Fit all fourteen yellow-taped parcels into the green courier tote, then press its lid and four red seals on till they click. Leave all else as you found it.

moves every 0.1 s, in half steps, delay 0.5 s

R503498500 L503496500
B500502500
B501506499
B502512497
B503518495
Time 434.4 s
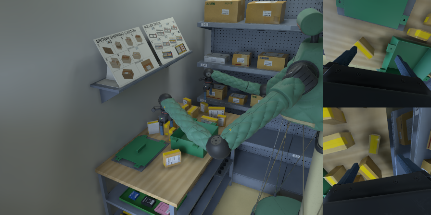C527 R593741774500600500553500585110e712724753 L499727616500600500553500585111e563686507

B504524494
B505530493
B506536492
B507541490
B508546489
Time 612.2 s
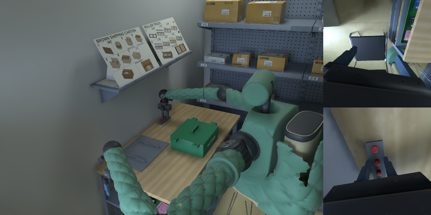C527 R496774746500600500585500447027e613702698 L438726489500600500570500572111e495668376

R503464500
R503438500
R503422498
R503398500e487456499
R506390498e486450500
R516390489e501454504
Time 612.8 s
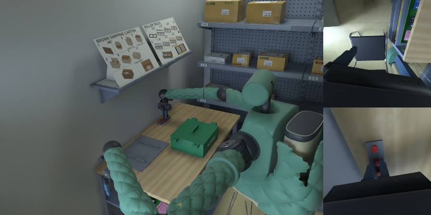C527 R496771746500600500585500447014e614701699 L438726489500600500570500572111e495668376

R533410474e524468510
R558442454e559486517
R576472437498500501500e581496521
R589490425 Le485506510
R591496421
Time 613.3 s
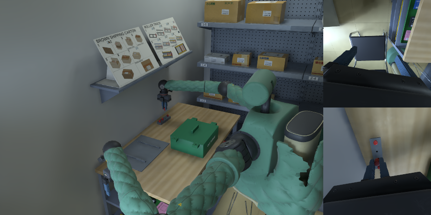C527 R497750746500600500585500447014e615692700 L438726489500600500570500572111e495667376

R592498418
R593502420
R590500422
R590500422
R591502421e578500499
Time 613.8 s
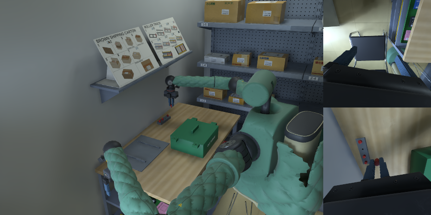C527 R515739730499600501585501447014e641686706 L438726489500600500570500572111e495667376

R592500423
R586498427
R576502434
R551514454
R529524475
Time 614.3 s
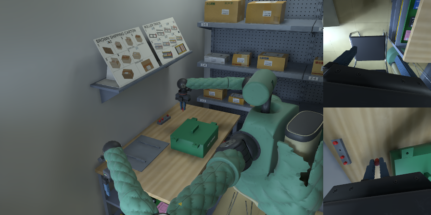C527 R538739710500600501585501447014e665688707 L438726489500600500570500572111e495667376

R511524492
R506518498
R503510500
hold
hold
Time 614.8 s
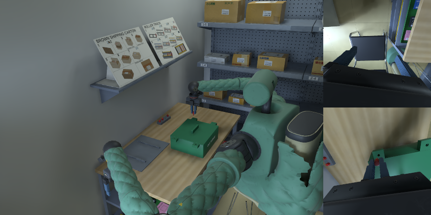C527 R553741696500600500585500447014e679689705 L439726489500600500570500572111e495667376

hold
hold
R503504500
R503510500
R503516500
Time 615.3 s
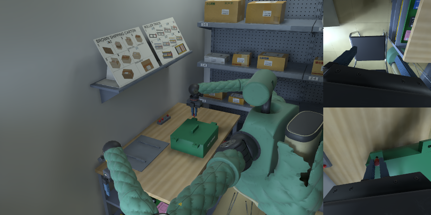C527 R553744696500600500585500447014e680691705 L438726489500600500570500572111e495667376

R502516499
R502518499e491502501
R502516499
R503510500
hold
hold
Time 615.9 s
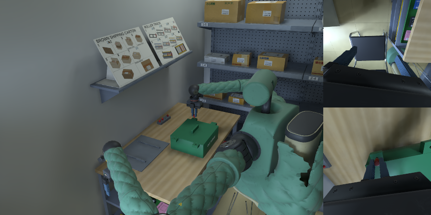C527 R553746696500600500585500447014e680691705 L438726489500600500570500572111e495667376

hold
R504504499
R503510500
R503514500
R503518500
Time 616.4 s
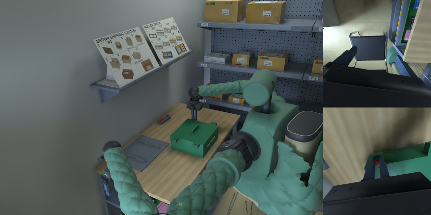C527 R553750696500600500585500447014e680692705 L438726489500600500570500572111e495667376

hold
hold
R503512500
R504506499
hold
hold
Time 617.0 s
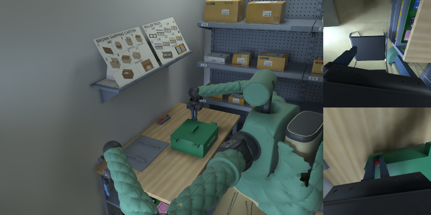C527 R553751696500600500585501447014e680692705 L438726489500600500570500572111e495667376

hold
R503500500
R503494500
hold
hold
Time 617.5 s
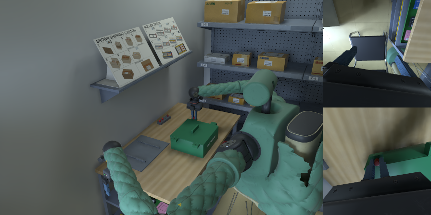C527 R553751696500600500585500447014e680692705 L438727489500600500570500572111e494668376

hold
hold
hold
R503494500500500500520
hold
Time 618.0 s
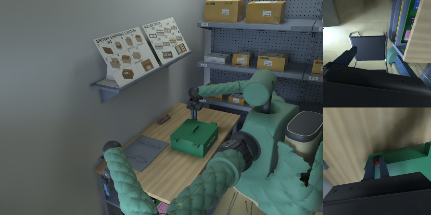C527 R553751696500600500585500447014e680692705 L438726489500600500570500572111e495667376

hold
hold
R504490499
R503476500
R492460503
R475450510500498500500
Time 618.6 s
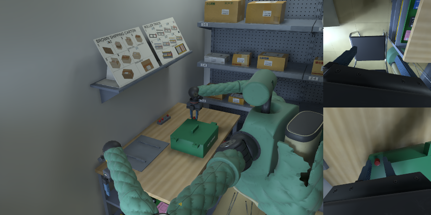C527 R553750696500600500585500447034e679692705 L438726489500600500570500572111e495667376

R449456521500494500500
R423478532500490500500e411490509
R403494539500488500500
R396498544501488502500
R396496544501490502500
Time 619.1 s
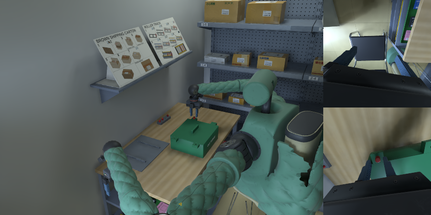C527 R551743697500600500585500448034e677690706 L438726489500600500570500572111e495667376

R401496543501490502500e391502494
R396496544501488502500e383498490
R396498544501488502500e379496485
R398502542501488502500e380506479
R395496545501488502500e376502473
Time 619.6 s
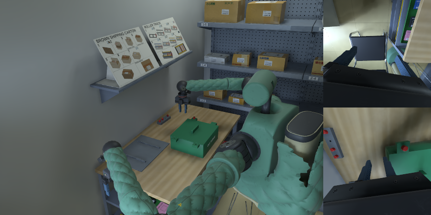C527 R527741707500600499590499456034e654689707 L438727490500600500570500572111e495668376

R399508544501490502500e377506467
R407528541503490500500e380512462
R425552533503492500500e398528462
R453576521501494502500e425540470
R479578512
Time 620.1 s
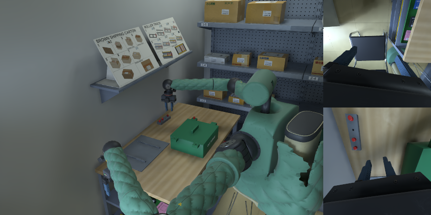C527 R500740718500600499594499465034e626688703 L438726489500600500570500572111e495667376

R496564505
R504534502
R504514499
R503502500
hold
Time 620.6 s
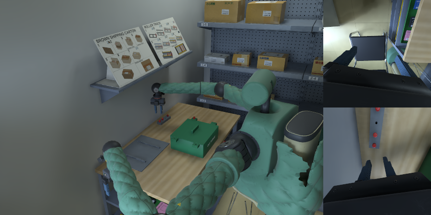C527 R483755725501600499596499471034e607694697 L438726489500600500570500572111e495667376

hold
hold
hold
hold
R504496499
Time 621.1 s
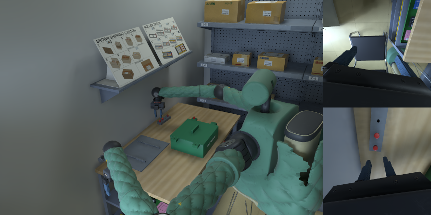C527 R483760725500600499596500471034e607697696 L438726489500600500570500572111e495667376

hold
R504496499
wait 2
R506508508
R508520519
R511542526
R512558528501500502500
R511558519e480530489
R506536508e480518489
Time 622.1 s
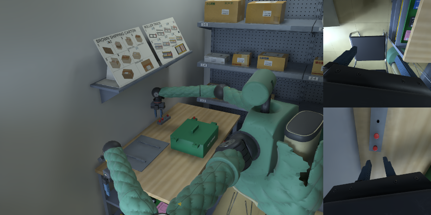C527 R483760725500600499596500471034e607697696 L438726489500600500570500572111e495667376

R503518500
hold
hold
R503496500500500500472
hold
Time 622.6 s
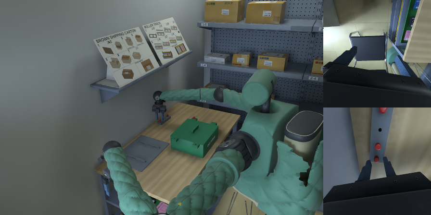C527 R485772731500600500596500471034e607702696 L438726489500600500570500572111e495667376

hold
hold
hold
hold
R503482500500500500493
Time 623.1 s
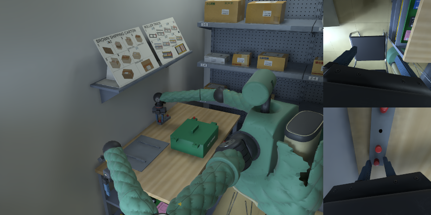C527 R485773731500600500596500471017e607703696 L438726489500600500570500572111e495667376

R503466500
R502444499
R503428498
R504406499e490458500
R504394499e487450499
R506394488e490454500
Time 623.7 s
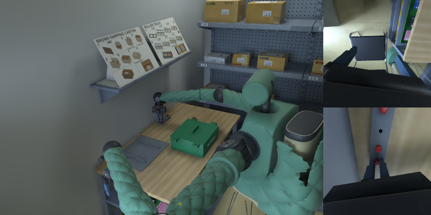C527 R485772731500600500596500471014e607702696 L438726489500600500570500572111e495667376

R509404471e496462501
R519436443
R525464417
R530486400
R530494393e525508507
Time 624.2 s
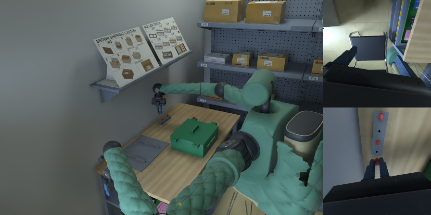C527 R485748730500600500596500471014e609691698 L438726489500600500570500572111e495667376

R532498392e516506506
R532498389e518506505
R533498391e507508503
R532498392e506510501
R531500388e503510500
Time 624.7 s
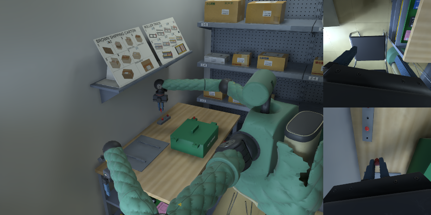C527 R491739710500600501596500471014e618688701 L438726489500600500570500572111e495667376

R532498389
R534500388
R531496391
R531498388e478506493
R533498391e478502493
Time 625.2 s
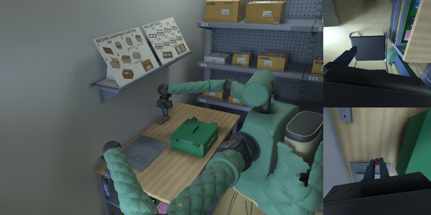C527 R498739682500600500596500471014e624688703 L438726489500600500570500572111e495667376

R532498389
R532500392
R529500399
R526500416
R519510443
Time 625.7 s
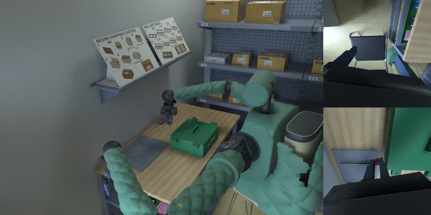C527 R506739654500600500596500471014e623689702 L438726489500600500570500572111e495667376

R510520473e484508494
R506522491e489512495
R503516498e493512497
hold
R503502500
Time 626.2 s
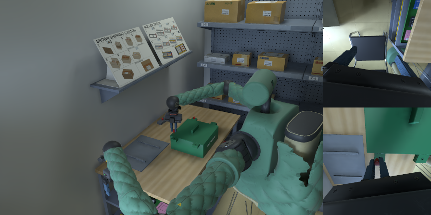C527 R512740631500600500596500471014e617691701 L438726489500600500570500572111e495667376

hold
hold
hold
R503504500
R500510500
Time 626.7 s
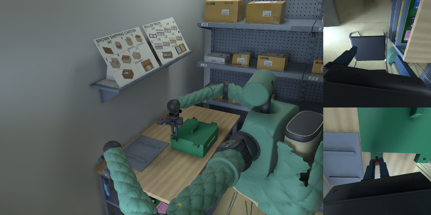C527 R512744630500600500596500471014e617692700 L438726489500600500570500572111e495667376

R500516500
R503516500
R503518500
R503516500
R503510500
hold
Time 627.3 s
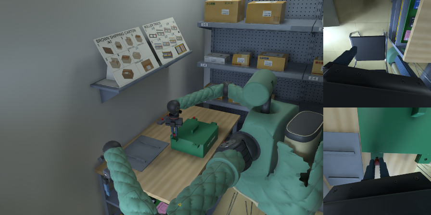C527 R512746630500600500596500471014e617693700 L438726489500600500570500572111e495667376

hold
hold
R503504500
R503510500
R503514500
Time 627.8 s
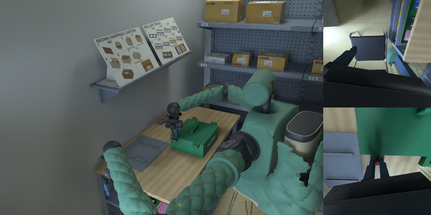C527 R512750630500600500596500471014e617696700 L438726489500600500570500572111e495667376

R503518500
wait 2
R503512500
R503506500
hold
R504504499
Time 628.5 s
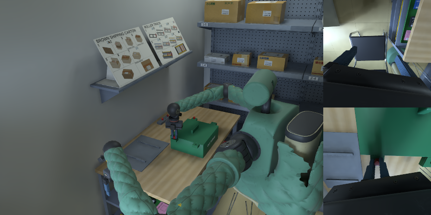C527 R512750630500600500596500471014e617696700 L439726489500600500570500572111e494667376

hold
hold
R503500500
R503494500
hold
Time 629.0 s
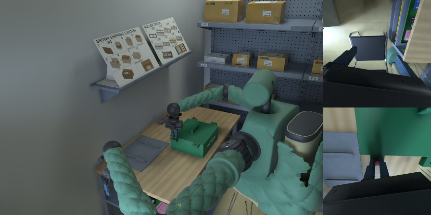C527 R512750630500600499596500471014e617696700 L438727489500600500570500572111e494667376

hold
hold
hold
hold
R503494500501500502520
hold
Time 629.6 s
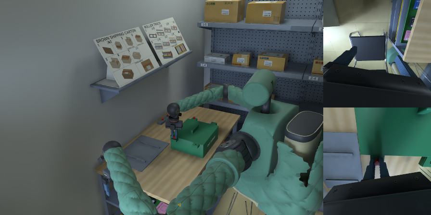C527 R512750630500600499596500471014e617696700 L438726489500600500570500572111e495667376

hold
hold
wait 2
R503488500
R504472499
R501458512500498500500e492472499
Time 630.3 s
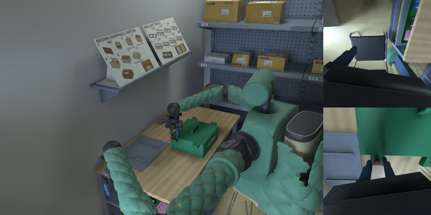C527 R512750630499600500596500471034e617696700 L438726489500600500570500572111e495667376

R496450532e498468501
R489460561500496500500
R484478589500494500500
R481494611500492500500
R478498615500492500500
R477498614500490500500e512496504
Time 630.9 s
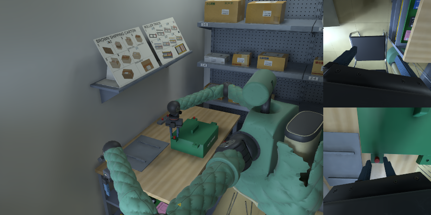C527 R511744632500600500596500472034e618691701 L438726489500600500570500572111e495667376

R478496615501490502500
R478496618501492502500
R478498615501492502500
R478498615500492500500
R478498615502492499500e479496495
